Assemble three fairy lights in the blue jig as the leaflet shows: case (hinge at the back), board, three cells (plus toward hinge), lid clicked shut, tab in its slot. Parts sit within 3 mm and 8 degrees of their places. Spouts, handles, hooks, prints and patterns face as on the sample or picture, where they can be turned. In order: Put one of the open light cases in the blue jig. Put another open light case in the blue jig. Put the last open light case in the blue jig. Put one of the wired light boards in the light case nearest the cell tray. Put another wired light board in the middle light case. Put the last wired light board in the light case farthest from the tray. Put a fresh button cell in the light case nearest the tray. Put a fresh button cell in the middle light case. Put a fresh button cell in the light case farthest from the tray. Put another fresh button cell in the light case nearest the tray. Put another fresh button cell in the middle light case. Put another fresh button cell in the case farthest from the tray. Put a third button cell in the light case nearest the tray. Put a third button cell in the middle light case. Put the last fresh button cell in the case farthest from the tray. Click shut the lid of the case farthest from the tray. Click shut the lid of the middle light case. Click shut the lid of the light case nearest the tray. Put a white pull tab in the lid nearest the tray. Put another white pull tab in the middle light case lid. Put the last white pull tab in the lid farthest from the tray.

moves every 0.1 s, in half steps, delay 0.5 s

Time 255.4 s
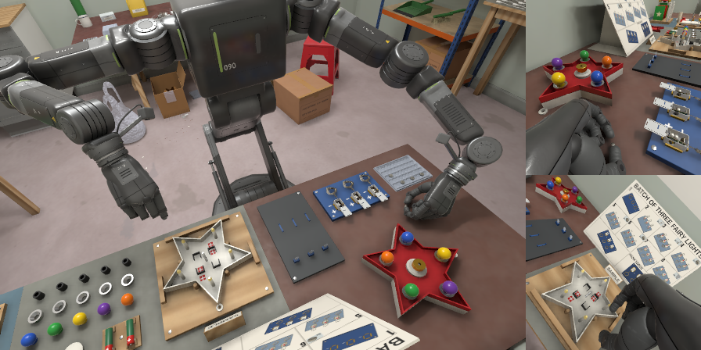C547 R432616336500600500567500425017t515524624i515569625m507543574r490540566l479539560e348566395 L585658358446581521536500593004t518467606i518439607m507456573r490459564l478459558e590592432

L500496507500460496500l501500501
L500496504498462494500
L502496506501462494500
L503496505501460494500
L500496504500466496500
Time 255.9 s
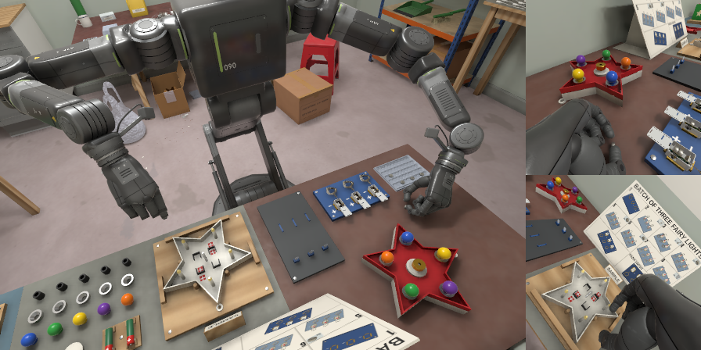C547 R432616336500600500567500425017t515524624i515569625m507543574r490540566l479539560e348566395 L586657359444583507512500599004t518467606i518439607m507456574r490460566l478460559e599589448

L499496503499478498500
L501498502502484499500
L501500502502486499500
L501498502502486499500e500464481
L499498503502486499500e499468484
